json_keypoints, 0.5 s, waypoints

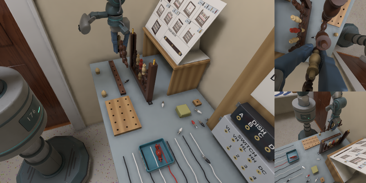R 544 259 248, -1 0 -100, -96 -28 1, 23. Camera 591 -421 690, 6 67 -74, 100 -6 4
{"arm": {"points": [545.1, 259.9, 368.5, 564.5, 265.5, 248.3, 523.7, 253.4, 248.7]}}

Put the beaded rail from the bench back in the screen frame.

{"arm": {"points": [609.8, 254.8, 400.9, 618.6, 256.9, 280.8, 599.4, 251.3, 281.0]}}
